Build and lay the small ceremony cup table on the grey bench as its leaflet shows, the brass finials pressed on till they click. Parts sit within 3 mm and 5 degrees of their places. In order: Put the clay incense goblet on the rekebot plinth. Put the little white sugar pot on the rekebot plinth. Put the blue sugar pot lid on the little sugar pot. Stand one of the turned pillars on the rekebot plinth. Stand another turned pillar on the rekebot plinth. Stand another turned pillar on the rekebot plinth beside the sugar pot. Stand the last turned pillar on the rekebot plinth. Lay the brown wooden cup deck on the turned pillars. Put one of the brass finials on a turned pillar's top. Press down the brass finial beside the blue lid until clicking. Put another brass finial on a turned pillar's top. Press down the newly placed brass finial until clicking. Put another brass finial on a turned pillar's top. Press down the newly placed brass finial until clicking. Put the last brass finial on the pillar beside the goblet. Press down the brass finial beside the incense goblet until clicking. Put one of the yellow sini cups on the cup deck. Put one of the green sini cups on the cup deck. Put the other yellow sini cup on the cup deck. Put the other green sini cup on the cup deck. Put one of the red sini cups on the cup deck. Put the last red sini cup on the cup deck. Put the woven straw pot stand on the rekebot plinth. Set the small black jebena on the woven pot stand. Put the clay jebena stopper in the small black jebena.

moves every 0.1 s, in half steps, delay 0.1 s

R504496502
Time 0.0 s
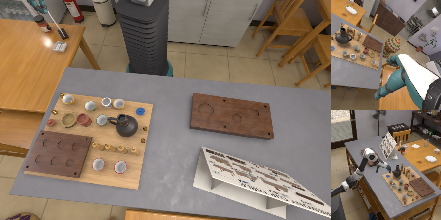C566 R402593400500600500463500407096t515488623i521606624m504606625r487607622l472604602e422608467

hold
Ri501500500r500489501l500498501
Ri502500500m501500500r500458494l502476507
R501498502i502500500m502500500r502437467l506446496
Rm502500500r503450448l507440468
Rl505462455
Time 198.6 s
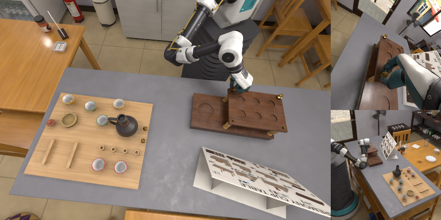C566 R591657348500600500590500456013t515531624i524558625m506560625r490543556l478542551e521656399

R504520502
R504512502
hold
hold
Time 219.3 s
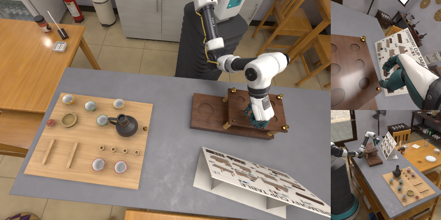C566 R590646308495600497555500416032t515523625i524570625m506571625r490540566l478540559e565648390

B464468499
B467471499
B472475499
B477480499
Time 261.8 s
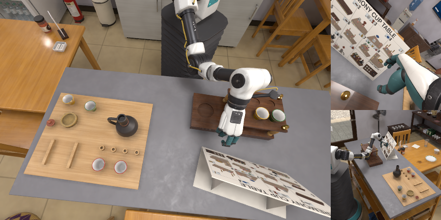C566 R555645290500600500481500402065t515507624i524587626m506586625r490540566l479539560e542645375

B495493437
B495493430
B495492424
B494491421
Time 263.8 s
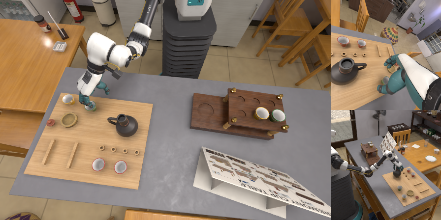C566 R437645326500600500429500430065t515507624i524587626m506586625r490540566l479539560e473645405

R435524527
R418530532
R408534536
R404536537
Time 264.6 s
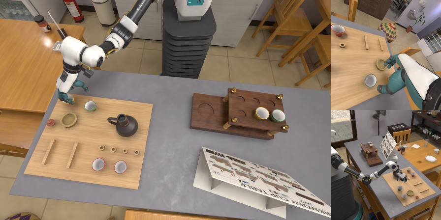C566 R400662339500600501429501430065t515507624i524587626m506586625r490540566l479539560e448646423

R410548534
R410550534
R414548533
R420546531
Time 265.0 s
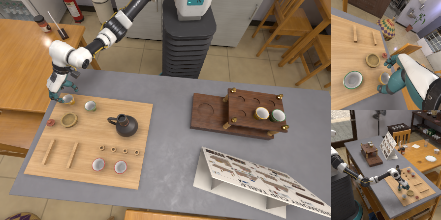C566 R385671344500600501429501430065t515507624i524587626m506586625r490540566l479539560e441643429

R444540522
R470534514
R492520506
hold
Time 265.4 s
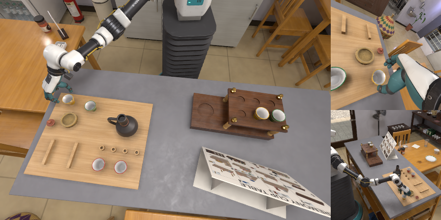C566 R376678347500600500429500430065t515507624i524587626m506586625r490540566l479539560e440642429

hold
hold
hold
R503518503
R504540502
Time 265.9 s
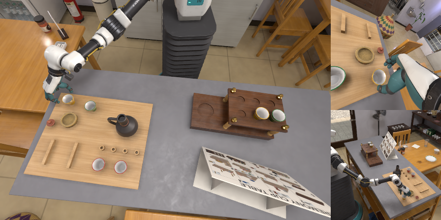C566 R376679347500600500429500430065t515507624i524587626m506586625r490540566l479539560e441643429

R505548503
R503536503
R503518503
hold
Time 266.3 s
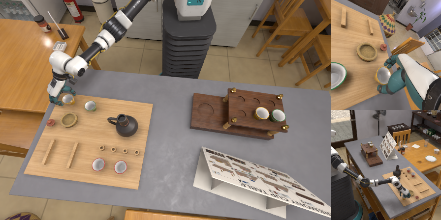C566 R376687347500600500429500430065t515507624i524587626m506586625r490540566l479539560e442645429

hold
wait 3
R502496506
hold
hold
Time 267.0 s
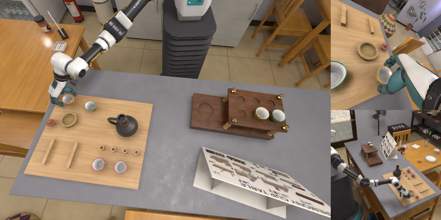C566 R376688347500600500429500430065t515507624i524587626m506586625r490540566l479539560e442645429

hold
Rt500505500i500495500m500495500
hold
Rt500505500i500495500m500495500
Rt500504500i500495500m500495500
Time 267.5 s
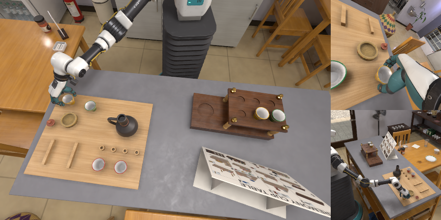C566 R376688347500600500429500430055t515511624i524582626m506581625r490540566l479539560e442645429

Rt500504500i500495500m500495500
Rt500504500i500495500m500495500
Rt500504500i500495500m500495500
Rt500499500i500495500m500495500
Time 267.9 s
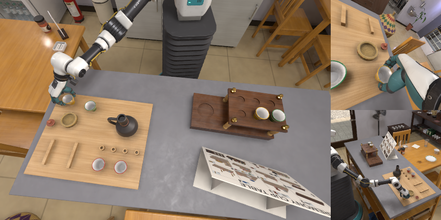C566 R376688347500600500429500430046t515514625i524576626m506576625r490540566l479539560e442645429

Rt500504500i500498500m500499500l500500499
Rt501510499i499497499m500498499r500500498l500500498
Rt501517498i499495499m500496499r500500497l500500497
hold
Rt501515498i499491499m500492498r500500497l501500497
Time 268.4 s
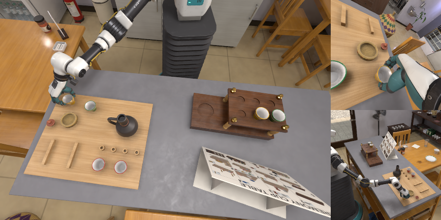C566 R376688347500600500429500430044t515517624i524576625m506576625r491540564l479539558e442645429

Rr500500497
R504490502l501501498
R513474500500498500500r499500497l500500498
R525454496500496500500
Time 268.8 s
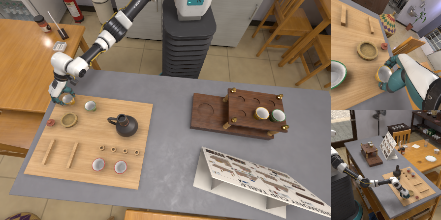C566 R377688347500600500429500430043t515517624i524575626m506575625r491540560l480540555e442645429

R551436487500490500500r500501497l500500498
R573426479500486500500
R590420474500482500500
R591420473500480500500r499501499l500501499
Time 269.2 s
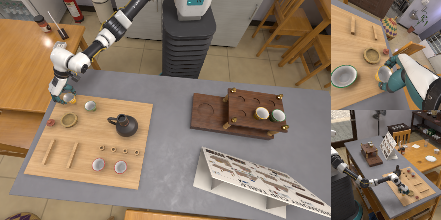C566 R387676344500600500434500425043t515517624i524575626m506575625r491541558l479540553e441646431

R594418470499480498500
R593420469499480498500
R594422470500480500500r500501499l500501499
R596426469500480500500
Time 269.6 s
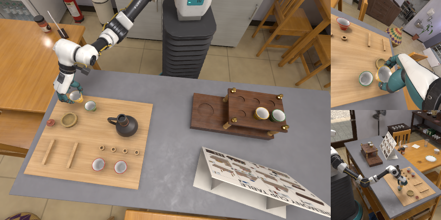C566 R405661337500600500444500417043t515517624i524575626m506575625r490542557l478541552e446646426

R600430468500480500500
R603438468502478499500
R607444467502478499500
R610452465500476500500
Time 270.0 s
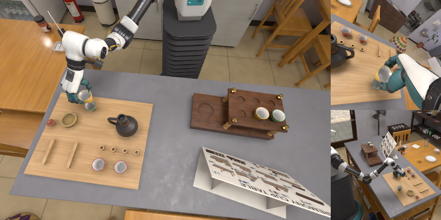C566 R424649331500600500456500410043t515517624i524575626m506575625r490542556l478541551e456645415

R610462465500476500500
R613470465500476500500
R615476464500476500500
R616484463499476498500
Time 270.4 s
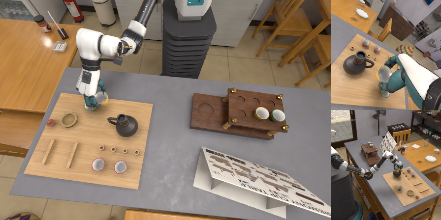C566 R445643324500600500471500404043t515517624i524575626m506575625r490542556l478541551e471644405

R616492463499476498500
R616498463500476500500
R614500462500476500500
R606502466500478500500
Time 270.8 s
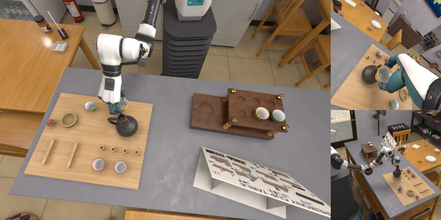C566 R468642316500600500487500401043t515517624i524575626m506575625r490542556l478541551e487642399

R587502474500482500500
R565502481500488500500
R534498491
R514498499499498498500
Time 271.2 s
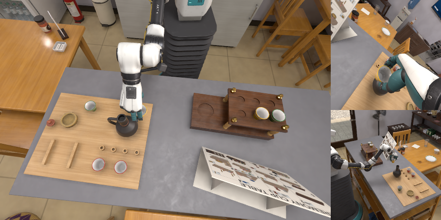C566 R484643310500600500499500400043t515517624i524575626m506575625r490542556l478541551e496640397

R503496503
hold
hold
hold
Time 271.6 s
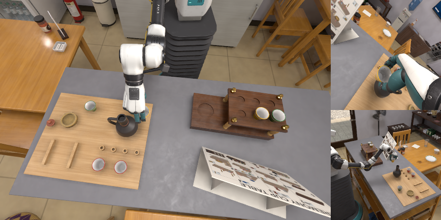C566 R484643310501600500499500400043t515517624i524575626m506575625r490542556l478541551e496641397

hold
R501496502
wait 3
B499500503
B496502513
B492503528
B488505542
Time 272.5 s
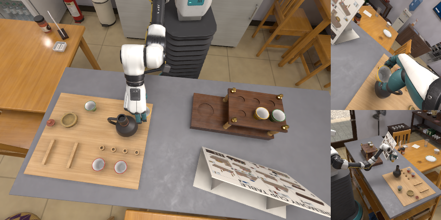C566 R491643309501600500502500400043t515517624i524575626m506575625r490542556l478541551e499641397

B484506555
B481507565
B479508572
B478508576
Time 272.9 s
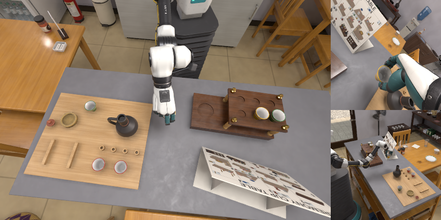C566 R520643310501600500518500402043t515517624i524575626m506575625r490542556l478541551e517641398

B478508576
R500496503498500501500 B479508572
R498498501 B481507567
B484506557
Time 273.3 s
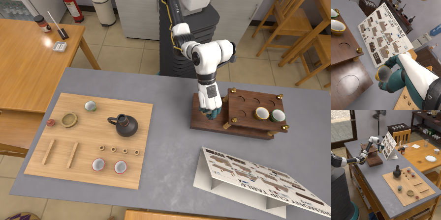C566 R559643317500600500538500408043t515517624i524575626m506575625r490542556l478541551e537641403

B487505546
B491504531
B495502517
hold
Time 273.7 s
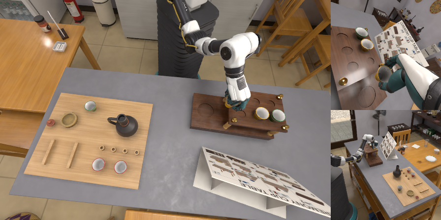C566 R580643325500600500549500413043t515517624i524575626m506575625r490542556l478541551e546641406

hold
hold
hold
hold
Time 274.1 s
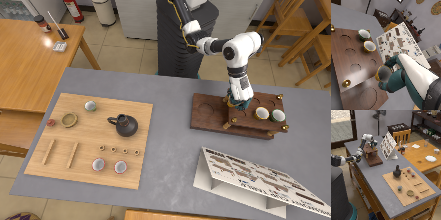C566 R580643325500600500550500413043t515517624i524575626m506575625r490542556l478541551e547641406

R522494511500496500500
R544496513500492500500
R575498519500486500500
R593500526500482500500
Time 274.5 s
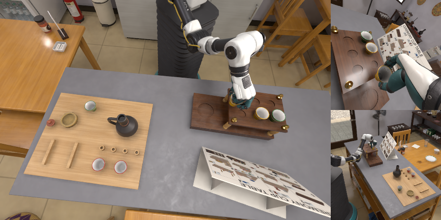C566 R586643326500600500552500415043t515517624i524575626m506575625r490542556l478541551e551639408

R605504528498478501500
R606510530498478501500
R603514530500478500500
R593518526500482500500
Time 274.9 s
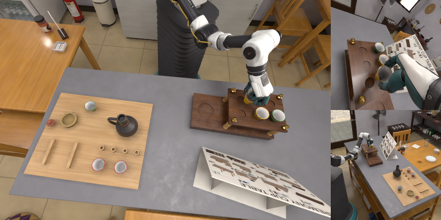C566 R606645331499600500564500423043t515517624i524575626m506575625r490542556l478541551e561634412

R563526518499488498500
R534530511499494498500
R509522505
hold
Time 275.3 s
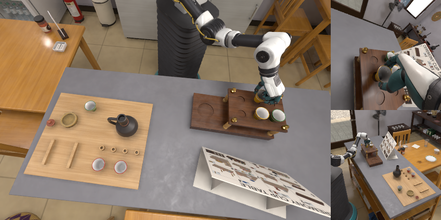C566 R617651334500600500570500428043t515517624i524575626m506575625r490542556l478541551e565633415

hold
R501496504
hold
R501496504
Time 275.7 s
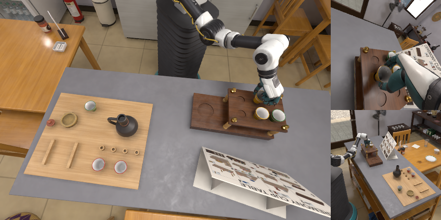C566 R617651334500600500570500428043t515517624i524575626m506575625r490542556l478541551e565633415

hold
R500504503
R500512500
R500516500
R498514501
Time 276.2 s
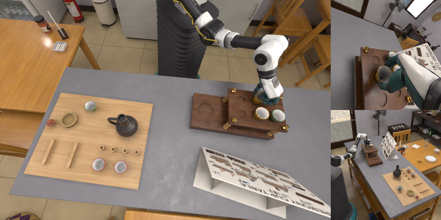C566 R617654334500600500570500428043t515517624i524575626m506575625r490542556l478541551e564634415

R500508503
hold
hold
hold
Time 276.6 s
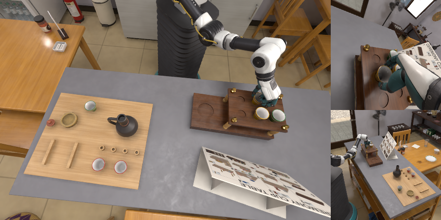C566 R617655333500600500570500428043t515517624i524575626m506575625r490542556l478541551e564635415

hold
hold
R504498505
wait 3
R500498503t502511499i500494499m500494499
Rt501504500i500498500m500498500
Rt500499500i500501500m500501500
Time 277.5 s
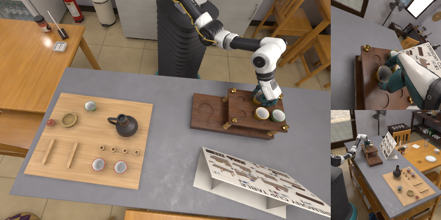C566 R617655334500600500570500428045t515516625i524576626m506575625r490542556l478541551e564635415

Rt500497500i500503500m500503500
Rt500495500i500505500m500505500
Rt500491500i500510500m500511500r500500503l500500503
Rt500493500m500509500r500499504l500499503
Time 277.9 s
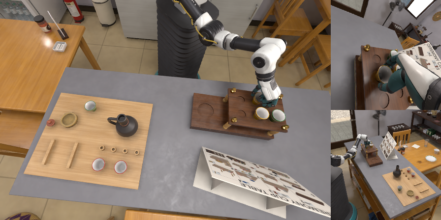C566 R617656334500600500570500428056t515511625i524582626m506581625r490542557l478541552e564635415

Rt500496500m500505500r500500505l501498506
R500492503i500501500r500500504
R498474504r500500503l500500503
R491456502t500501500r500500502l500500502
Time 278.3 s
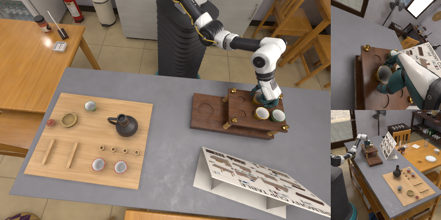C566 R617654334500600500570500428065t515507625i524586626m506586625r490542563l479540557e564634415

R465446498500504500500r500500502
R431452491500506500500
R403464485500510500500r500499501l500500501
R392480484500512500500r500499501
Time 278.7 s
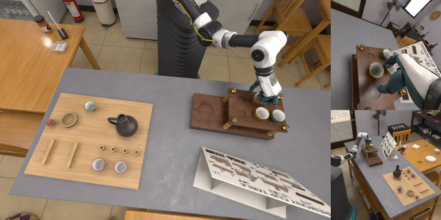C566 R606646332500600499567499426064t515507625i524586626m506586625r490542564l478539559e560635412

R391500485501512502500
R399518486501510502500r500499501
R420524490501508502500
R445520493500506500500
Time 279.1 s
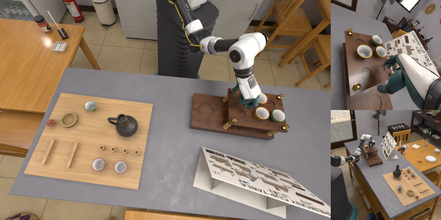C566 R586648328500600500561500421064t515507625i524586626m506586625r490540566l478540559e548643408

R473508499
hold
R500496503
hold
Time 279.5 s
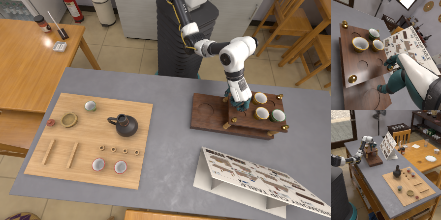C566 R583650328500600500560500420064t515507625i524586626m506586625r490540566l478540559e545645408

hold
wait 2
B499498491
B497495476
B494491458
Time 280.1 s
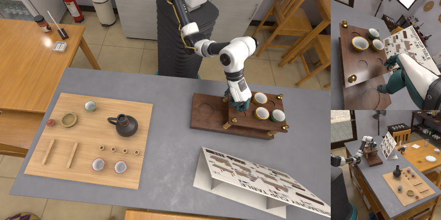C566 R577650326500600500558500419064t515507625i524586626m506586625r490540566l478540559e541645408

B491489444
B490487435
B490486432
B490486432
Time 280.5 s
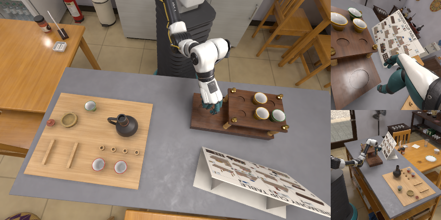C566 R543650325500600500545500411064t515507625i524586626m506586625r490540566l478540559e517645411

B491488439
R505496503 B493490452
B495493467
B498497485
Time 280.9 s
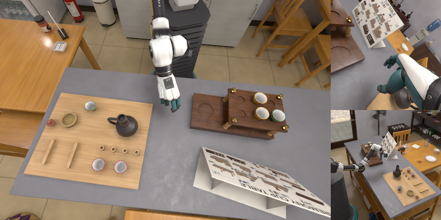C566 R508650328500600500530500405064t515507625i524586626m506586625r490540566l478540559e500645417

hold
hold
hold
hold
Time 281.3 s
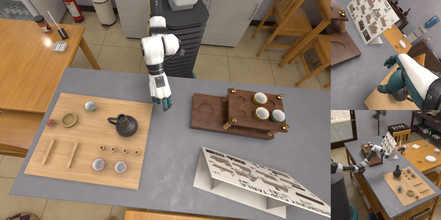C566 R506650328500600500528500404064t515507625i524586626m506586625r490540566l478540559e499645417

hold
hold
hold
hold
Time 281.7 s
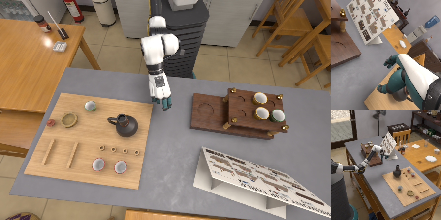C566 R505650328500600500528500404064t515507625i524586626m506586625r490540566l478540559e499645417

hold
hold
R478502505500502500500
R452508508500506500500
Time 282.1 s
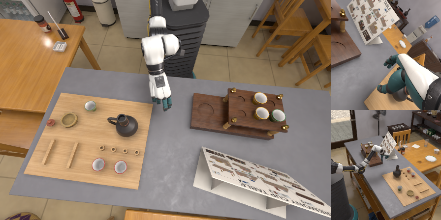C566 R505650328500600500528500404064t515507625i524586626m506586625r490540566l478540559e498645417

R421518510500510500500
R402522512500512500500
R390526514500512500500
R388524514500512500500
